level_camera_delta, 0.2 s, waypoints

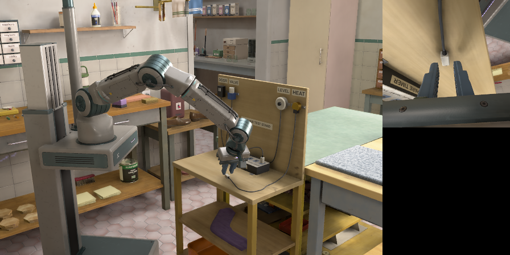R 127 582 1428, -16 86 49, -95 0 -30, 21. Base. Camera 615, -1 27 96, 100 2 0

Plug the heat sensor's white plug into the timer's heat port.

R500510500499500500500
